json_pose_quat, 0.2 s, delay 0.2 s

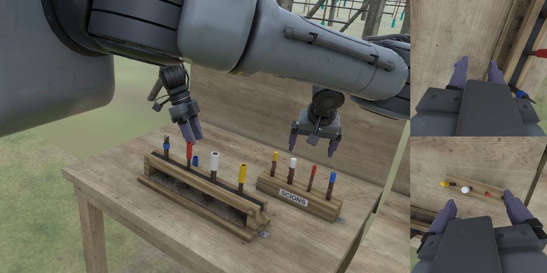R 655 -237 197, 38 18 -91, 42 -91 0, 94. L 575 108 133, 7 -42 -90, -99 -16 0, 41. Base. Camera -220 -513 627, 73 53 -43, 61 -79 6
{"right": {"position": [0.655, -0.237, 0.197], "rotation": [0.047, -0.954, -0.209, -0.211], "gripper": 0.094}, "left": {"position": [0.575, 0.108, 0.133], "rotation": [0.142, 0.745, -0.631, 0.167], "gripper": 0.041}, "base": [0.000, 0.000, 0.000]}

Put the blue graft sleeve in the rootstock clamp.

{"left": {"position": [0.619, 0.135, 0.076], "rotation": [0.139, 0.745, -0.630, 0.168]}}
